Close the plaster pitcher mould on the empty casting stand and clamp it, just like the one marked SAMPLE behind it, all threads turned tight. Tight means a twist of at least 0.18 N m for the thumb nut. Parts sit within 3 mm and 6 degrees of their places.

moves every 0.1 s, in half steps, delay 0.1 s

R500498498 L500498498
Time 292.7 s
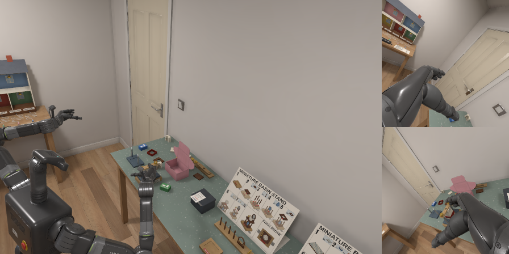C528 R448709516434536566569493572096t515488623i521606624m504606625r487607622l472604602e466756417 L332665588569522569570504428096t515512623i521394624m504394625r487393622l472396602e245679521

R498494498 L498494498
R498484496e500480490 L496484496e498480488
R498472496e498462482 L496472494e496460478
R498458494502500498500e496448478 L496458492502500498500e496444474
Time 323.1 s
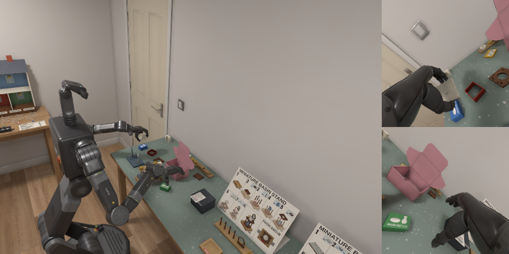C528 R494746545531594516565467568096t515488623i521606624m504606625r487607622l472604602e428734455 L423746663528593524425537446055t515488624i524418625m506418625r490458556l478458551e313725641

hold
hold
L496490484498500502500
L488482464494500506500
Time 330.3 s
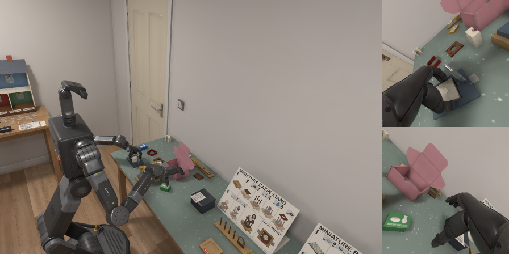C528 R494746545531594516565467568096t515488623i521606624m504606625r487607622l472604602e428734455 L414776631502600501420502439055t515488624i524417625m506417625r490459559l479460554e315736630

hold
Lt500488499i499506500m500506499
Lt500495500i500502500m500502500r500500501
Lt500501500i500499500m500499500r500501501l500500501
Lt500501500i500499500m500499500
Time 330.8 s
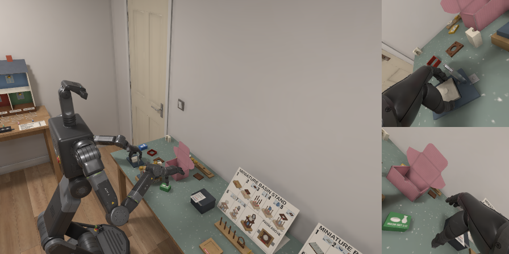C528 R494746545531594516565467568096t515488623i521606624m504606625r487607622l472604602e428734455 L414776631502600501420502439056t515488624i524417625m506417626r491459557l479460552e315736630

Lt500502500i500498500m500498500
Lt500502500i500498500m500498500
Lt500506500i500495500m500495500r500500501l500500501
Lt500505500i500497500m500497500r500500503l500500503
Lt500503500i500498500r500501504
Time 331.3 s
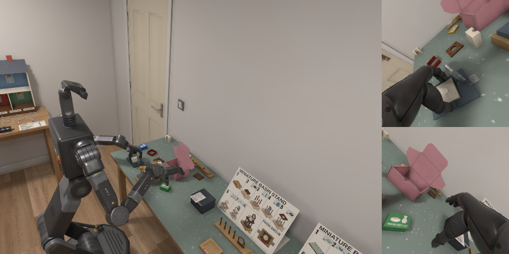C528 R494746545531594516565467568096t515488623i521606624m504606625r487607622l472604602e428734455 L414776631502600501420502439063t515492625i524414625m506414626r491460558l479460553e315736630

Ll500500503
hold
Lr500500502l500500502
hold
Lr500500502
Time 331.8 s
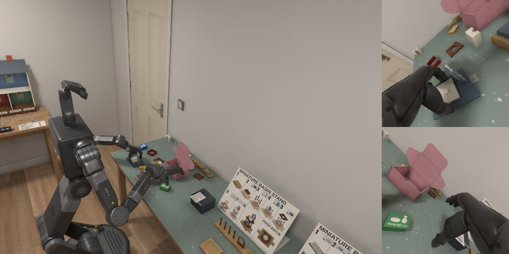C528 R494746545531594516565467568096t515488623i521606624m504606625r487607622l472604602e428734455 L414776631502600501420502439068t515495625i524412625m506412626r491461563l478460558e315736630

Lr499499503l501501502
Lt500498500i500503500m500502500
Lt500493500i500505500m500505500
Lt500496500i500505500
Lt500496500i500505500m500505500
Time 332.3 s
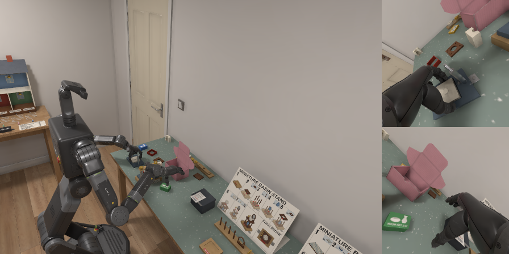C528 R494746545531594516565467568096t515488623i521606624m504606625r487607622l472604602e428734455 L414776631502600501420502439061t515491625i524415625m506415626r490460566l479461560e315736630

Lt500496500i500505500m500505500
Lt500499500i500501500m500501500
Lt500493500i499502500m500502499r500500499l500500499
Lt501488499i499505500m500505499r500500497l500500497
Lt501485499i499507500m500506499
L500498498m500507499r500500497
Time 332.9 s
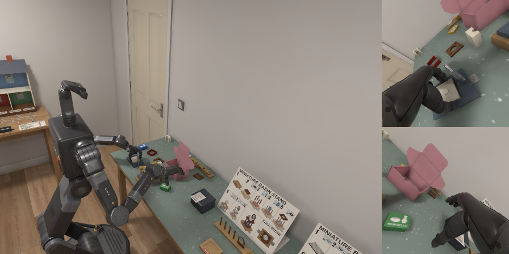C528 R494746545531594516565467568096t515488623i521606624m504606625r487607622l472604602e428734455 L414776631502600501420502439056t515489625i524418625m506417625r490460565l479461559e315736630

Lt501485498i500509499m500509498r500500497l501499498
Ll501499498
Lr500500497l501499498
Lm499508499r500500497l500500498
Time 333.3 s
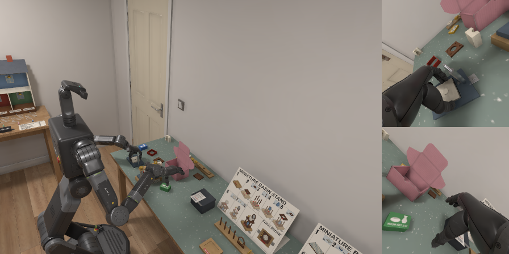C528 R494746545531594516565467568096t515488623i521606624m504606625r487607622l472604602e428734455 L414776631502600501420502439055t515489624i524419625m507418625r490460561l479460556e315736629

hold
Lr500499497l500500498
L500498500
Lt501488499i499506500m500506499
Lt500495500i500502500m500502500r500500501
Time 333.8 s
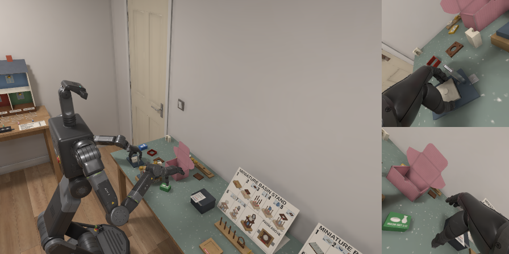C528 R494746545531594516565467568096t515488623i521606624m504606625r487607622l472604602e428734455 L414776631502600501420502439055t515489624i524419625m506418625r490459558l478459553e315736629

Lt500501500i500499500m500499500r500501501l500500501
Lt500501500i500499500m500499500
Lt500502500i500498500m500498500
Lt500502500i500498500m500498500
Lt500505500i500495500m500495500r500500501l500500501
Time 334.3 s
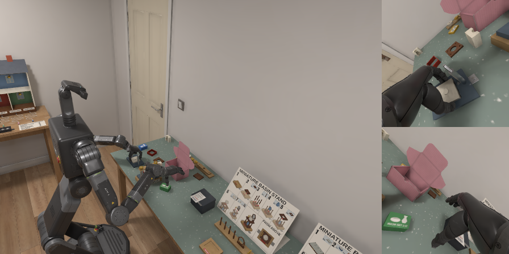C528 R494746545531594516565467568096t515488623i521606624m504606625r487607622l472604602e428734455 L414776631502600501420502439060t515491624i524417625m506416626r490460558l478459553e315736629

Lt500504500r500500502l501501503
Lr500499505l501501504
Ll501501504
Lr500500504
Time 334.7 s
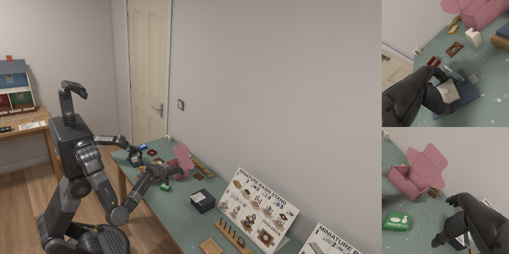C528 R494746545531594516565467568096t515488623i521606624m504606625r487607622l472604602e428734455 L414776631502600501420502439068t515495624i524412625m506412626r490460562l479460557e315736629

Ll500500502
Lt500499500r500500502
Ll500500501
hold
Lt500498500i500502500m500502500
Lt500495500i500505500m500505500
hold
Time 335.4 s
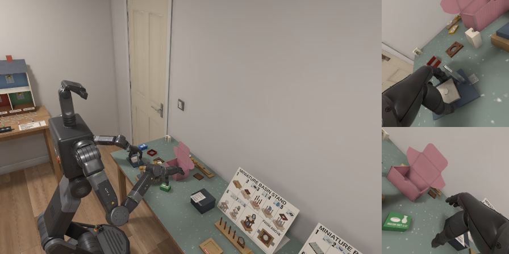C528 R494746545531594516565467568096t515488623i521606624m504606625r487607622l472604602e428734455 L414776631502600501420502439066t515494624i524413625m506413626r490460566l479461559e315736629

Lt500495500i500505500m500505500
Lt500496500i500505500m500505500
Lt500501500i500501500m500501500
Lt500495500i500502500m500502499
Lt501488500i499504500m500504499r500500497l500500497
Lt501484499i499506500m500506499l501500497
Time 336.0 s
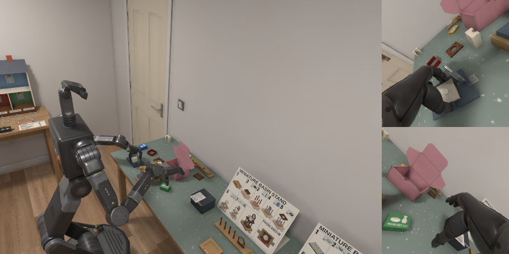C528 R494746545531594516565467568096t515488623i521606624m504606625r487607622l472604602e428734455 L414776631502600501420502439057t515490624i524418626m506418625r490460565l479461559e315736629

L500498498m500506499
L502498496t501486498i499508499m500508498r500500497l501499498
Ll500500498
Lt500486498r500500497l500500498
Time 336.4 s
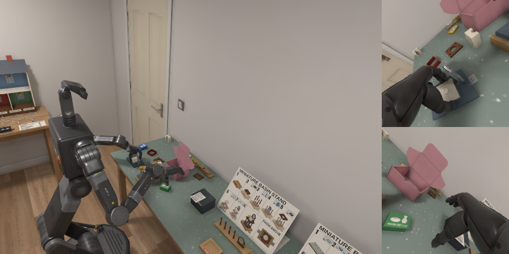C528 R494746545531594516565467568096t515488623i521606624m504606625r487607622l472604602e428734455 L414776631502600501420502439055t515488625i523418626m506418625r490460562l479460556e316736629

Lm500507499r500500497l500500498
hold
Lr499499497l500499498
hold
Lt501488499i500506500m500506499r500499499
Lt500496500i500502500m500502500r500500501
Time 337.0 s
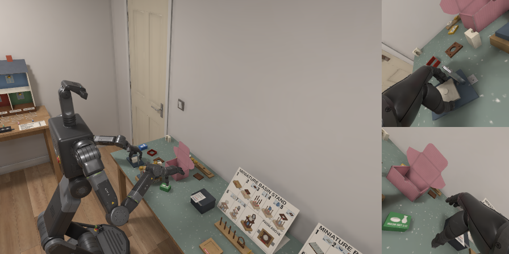C528 R494746545531594516565467568096t515488623i521606624m504606625r487607622l472604602e428734455 L414776630502600501420502439055t515489624i523419625m506418625r490459557l478459552e316736629

Lt500501500i500499500m500499500l500501501
Lt500501500i500499500m500499500r500501501
Lt500502500i500498500m500498500
Lt500502500i500498500m500498500
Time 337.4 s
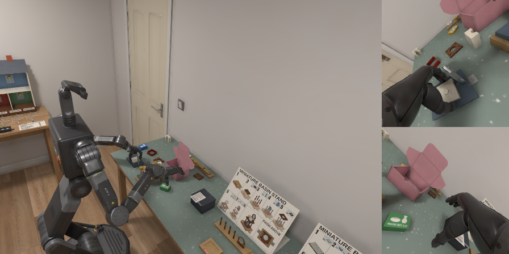C528 R494746545531594516565467568096t515488623i521606624m504606625r487607622l472604602e428734455 L414776630502600501420502439058t515490624i524417625m506417625r490460558l478460553e316736629

Lt500505500i500495500m500495500r500500501l501500501
Lr500500503l501501502
Lr500500504l501501503
Lt500501500r500501503
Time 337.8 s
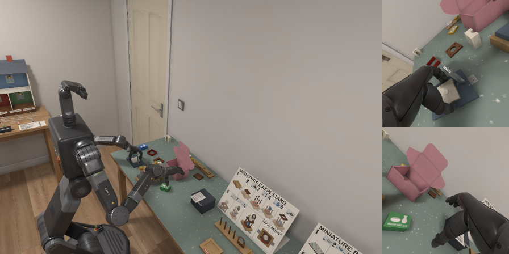C528 R494746545531594516565467568096t515488623i521606624m504606625r487607622l472604602e428734455 L414776630502600501420502439067t515495624i524413625m506412625r490460560l479461555e316736629

Lr500500502l500500502
Lr500500502l500500502
Lr500500502
Lr500500502l500500502
Lr500500502
L500496500t501498500i500502500m500502500
L500478500t501492500i500507500m500508500
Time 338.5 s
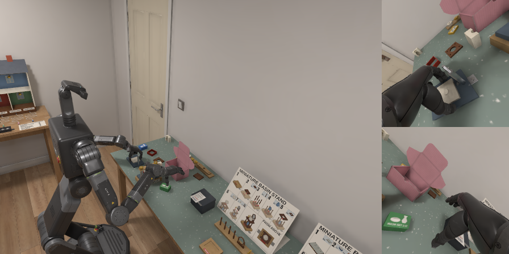C528 R494746545531594516565467568096t515488623i521606624m504606625r487607622l472604602e428734455 L414776630502600501420502439068t514495624i524412625m506412625r490460565l479461559e316736629

L498456500t500488500i500512500m500512500
L496428506504498494500t500488500i500512500m500512500
L496406514510494488500t500489500i500512500m500512500
L492396528514490484500t500491500i500505500m500505500
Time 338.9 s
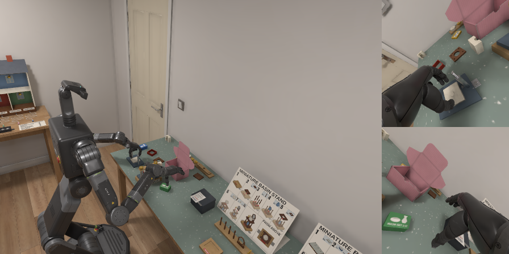C528 R494746545531594516565467568096t515488623i521606624m504606625r487607622l472604602e428734455 L414765631505600503421506439044t515483624i524425626m506424625r490460566l479461559e316735631

L486400544514490484500t500498500i500504500m500505500
L482412566514492484500t500497500i500502500m500502500e476464536
L482426582512492486500i500503500e468458538
L480444594510490490500t500493499i500505499m500503499r500499499l500499499e466458534
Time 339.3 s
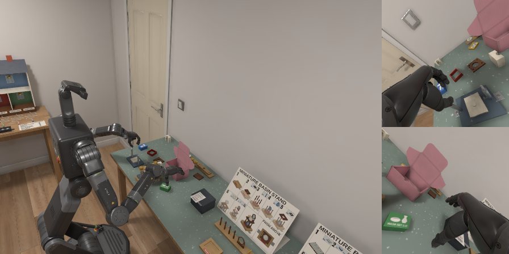C528 R494746545531594516565467568096t515488623i521606624m504606625r487607622l472604602e428734455 L412746642515598514427521435032t515478624i524430626m506430625r490460566l479461559e314730636

L477460604510490494500t500499500i500501500m500501500r500499500l500500501
L477480610510490494500i500499500m500499500
L477494608508492494500
L477512598508492492500t500501500m500499500
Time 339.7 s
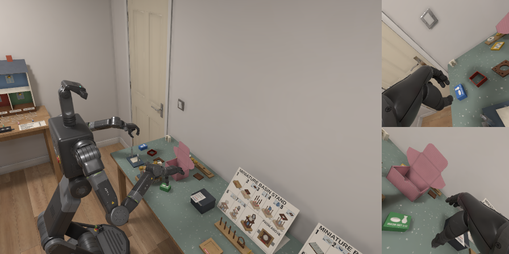C528 R494746545531594516565467568096t515488623i521606624m504606625r487607622l472604602e428734455 L408739664519596521433529432029t515475624i524432625m506431625r490459566l478461560e306722642

L480524584508492492500
L486530556508494492500
L492528530
L498518510
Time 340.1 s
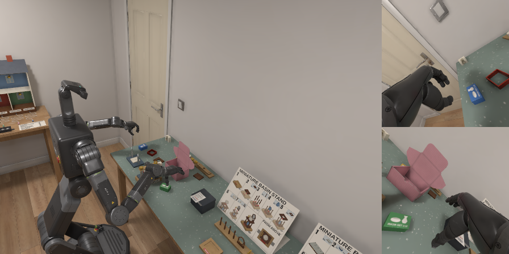C528 R494746545531594516565467568096t515488623i521606624m504606625r487607622l472604602e428734455 L404744679523594527437535431030t515476624i524431625m506430625r490459566l478461560e300719642

L500506504502498498500
hold
hold
L500498498
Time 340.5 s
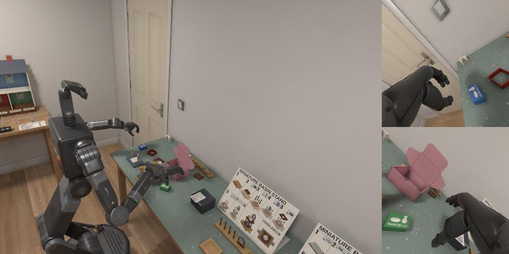C528 R494746545531594516565467568096t515488623i521606624m504606625r487607622l472604602e428734455 L404746680523593528438536430030t515476624i524431625m506430625r490459566l478461560e299720641

B507501492
B520502477
B535503460
B546503448
B553503442
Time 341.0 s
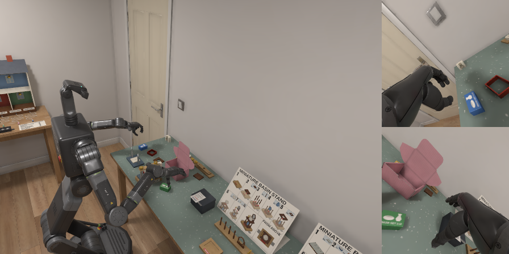C528 R498745541532594515569466564096t515488623i521606624m504606625r487607622l472604602e429734456 L417745680526593527434537434030t515476624i524431625m506430625r490459566l478461560e312721649

B554503441
B547504447
B536503459
B521502475
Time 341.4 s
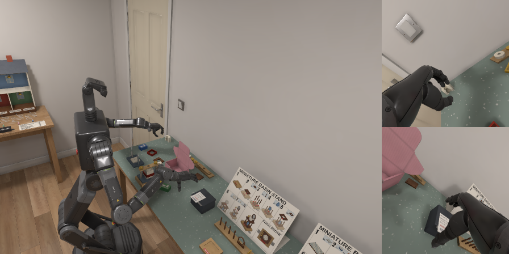C528 R517746532533594509579467552096t515488623i521606624m504606625r487607622l472604602e432734458 L459747683529593522424536446030t515476624i524431625m506430625r490459566l478461560e347721667

hold
hold
hold
hold
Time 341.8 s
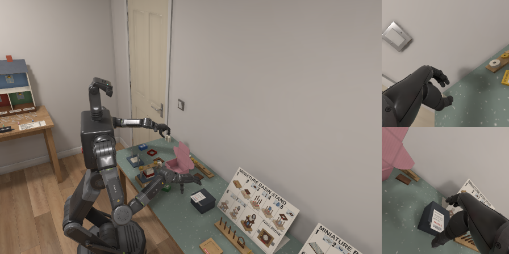C528 R519745527534594508581467549096t515488623i521606624m504606625r487607622l472604602e432734457 L468746680530593521422536449030t515476624i524431625m506430625r490459566l478461560e357720671

hold
hold
hold
hold
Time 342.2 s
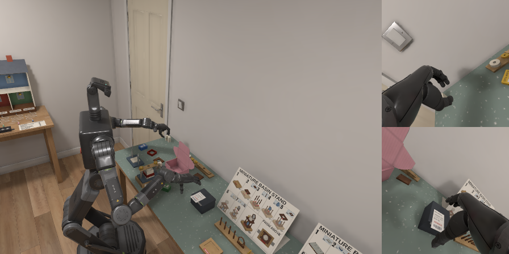C528 R520746527534594507581467549096t515488623i521606624m504606625r487607622l472604602e433734458 L469746681530593521422536449030t515476624i524431625m506430625r490459566l478461560e357721671

hold
L498500518500498500500
L498506540500496500500
L500510566500494500500
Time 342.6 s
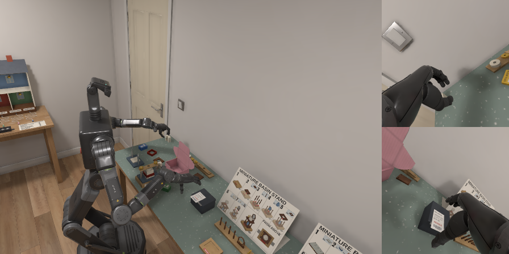C528 R519746527534594508581467549096t515488623i521606624m504606625r487607622l472604602e433734458 L468746682530593521422536449030t515476624i524431625m506430625r490459566l478461560e357720671

L498516582500492500500
L500518596500490500500
L499522598500490500500
L501526600500490500500
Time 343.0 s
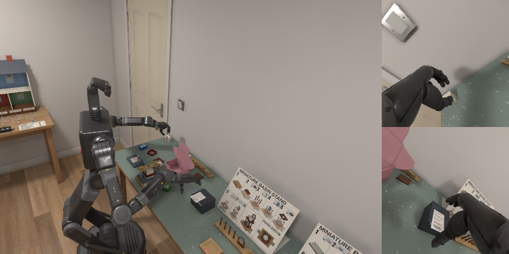C528 R520746527534594508581467549096t515488623i521606624m504606625r487607622l472604602e433734458 L468750698528593522425536445030t515476624i524431625m506430625r490459566l478461560e357718673

L502532596498490500500
L506538580498490500500
L508540562498492500500
L510536530500494500500
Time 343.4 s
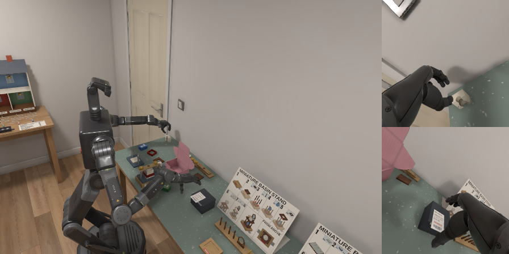C528 R520746527534594507581467549096t515488623i521606624m504606625r487607622l472604602e433734458 L469756718526594523429535439030t515476624i524431625m506430625r490459566l478461560e362718673

L508528508
L506516498
L502504498500498500500
hold
